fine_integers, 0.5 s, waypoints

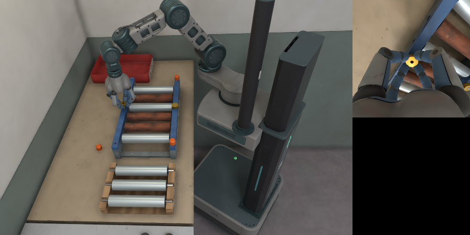R 447 343 113, 0 0 -100, -94 -35 0, 22, tips 0 -19 156, 22 0 157, 0 22 157, -20 0 157. Base. Camera -333 914 933, 45 -54 -71, -80 -60 -5
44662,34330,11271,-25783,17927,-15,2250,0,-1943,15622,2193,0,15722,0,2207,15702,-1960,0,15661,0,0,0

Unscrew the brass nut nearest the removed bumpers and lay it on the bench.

45945,36505,14505,-20348,23985,-48,772,0,-539,14923,-504,100,14223,200,-381,14204,334,100,14364,4,0,1
